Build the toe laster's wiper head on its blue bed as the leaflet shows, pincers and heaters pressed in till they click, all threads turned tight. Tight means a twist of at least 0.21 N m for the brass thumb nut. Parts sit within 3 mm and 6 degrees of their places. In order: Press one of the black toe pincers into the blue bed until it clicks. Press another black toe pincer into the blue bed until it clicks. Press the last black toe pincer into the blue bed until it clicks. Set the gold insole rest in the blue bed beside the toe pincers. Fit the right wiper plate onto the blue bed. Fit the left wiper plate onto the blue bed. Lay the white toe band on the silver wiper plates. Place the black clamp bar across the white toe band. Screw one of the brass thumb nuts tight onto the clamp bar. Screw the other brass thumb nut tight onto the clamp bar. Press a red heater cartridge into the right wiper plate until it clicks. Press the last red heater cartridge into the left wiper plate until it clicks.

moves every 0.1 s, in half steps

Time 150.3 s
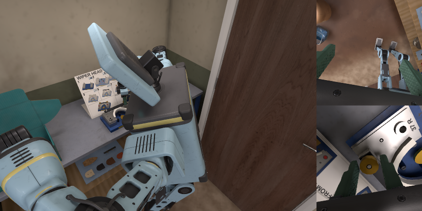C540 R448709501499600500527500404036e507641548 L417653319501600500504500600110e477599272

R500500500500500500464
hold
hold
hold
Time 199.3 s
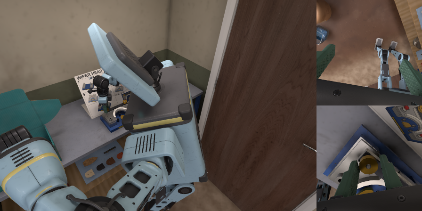C540 R421709479500600500484500599035e470657538 L417653319501600500504500600110e477599272

R500498500500392500500
R500500500500392500500
R500500500500392500500
R500500500500390500500e498490500
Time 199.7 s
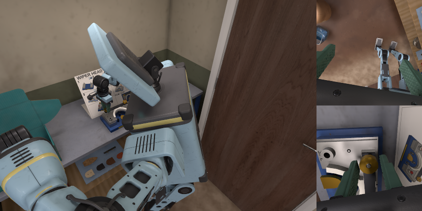C540 R421709479500600500423499564035e470657538 L417653319501600500504500600110e477599272

R500500500498392500500
R500500500498392500500
R500502500500392500500
R500500500500392500500
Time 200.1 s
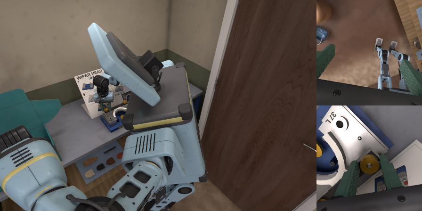C540 R421709479500600500402500479035e470656538 L417653319501600500504500600110e477599272

R500500500500392500500
R500500500500390500500e498492500
R500500500500390500500
R500498500498392500500
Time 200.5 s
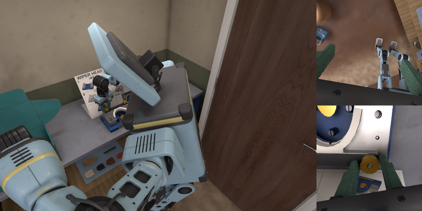C540 R421709479500600500449500414035e470655538 L417653319501600500504500600110e477598272

R500500500498392500500
R500500500500392500500
R500500500500392500500
R500500500500416500500e498492502
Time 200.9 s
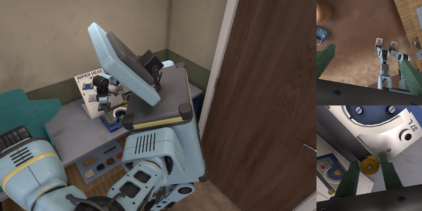C540 R421709479500600500527500404035e470655538 L417653319501600500504500600110e477598272

R500500500500460500500
R500500500500490500500
hold
R500500500500500500465
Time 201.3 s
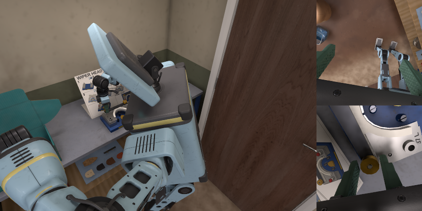C540 R421709479500600501544501410035e469654538 L417653319501600500504500600110e477599272

hold
R500500500
hold
R500500502500524500500
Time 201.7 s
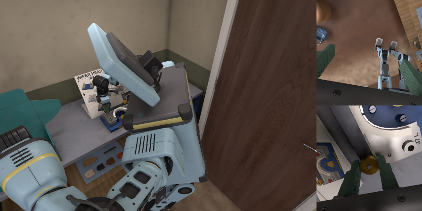C540 R421709479500600501544500410029e469654538 L417653319501600500504500600110e477599272

R500500502500564500500
R500500502500594500500
R500500502500602500500
R498500502502604500500
